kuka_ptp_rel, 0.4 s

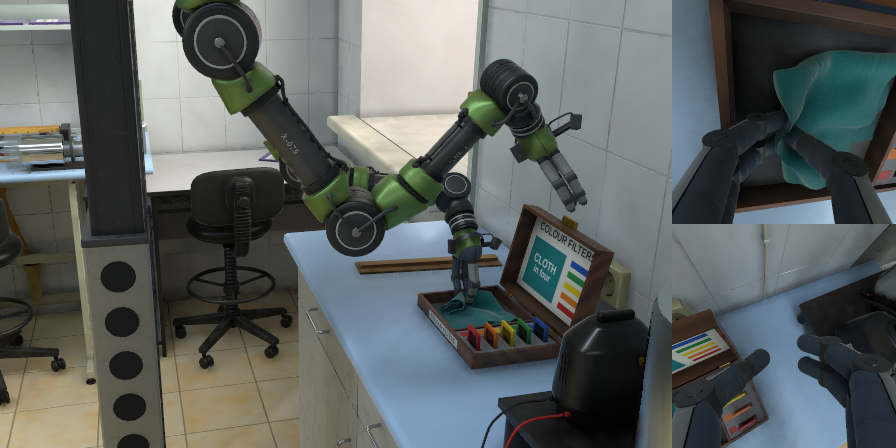R joints 10 29 110 23 -104 97, 670 -325 350, 46 -39 -80, -34 -91 24, 25, tips 0 -22 145, 12 20 147, -12 20 147. L joints -15 28 58 51 -74 97, 615 -32 35, 1 -19 -98, 4 -98 19, 0, tips 0 6 146, 12 -6 147, -12 -6 147. Torso joints 781. Base. Camera -21 -1499 759, 21 92 -33, 98 -22 1

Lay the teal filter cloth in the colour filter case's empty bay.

R: PTP_REL {A1 0.08, A2 0.00, A3 -0.06, A4 0.07, A5 0.03, A6 -0.05}
R: GRIP(24.4)
L: PTP_REL {A1 1.93, A2 -0.43, A3 -0.79, A4 6.04, A5 -0.91, A6 -3.67}
L: GRIP(5.7)
L: SET_thumb({thumb_x 0.0, thumb_y 31.9, thumb_z 10.8})
L: SET_index({index_x 0.0, index_y -26.3, index_z 7.3})
L: SET_middle({middle_x 0.0, middle_y -26.6, middle_z 7.8})
